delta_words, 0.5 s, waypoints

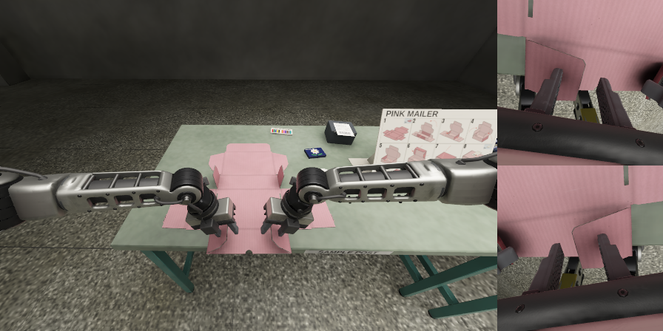R 69 473 232, -30 95 0, 95 30 1, 44. L -63 472 230, 30 95 0, 95 -30 1, 44. Base. Head 0 43. Camera 527, 0 68 73, 100 0 0

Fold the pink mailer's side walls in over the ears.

R right 56 up 23 tipright 10 L left 56 up 23 near 1 tipleft 9 B500500500 E500499
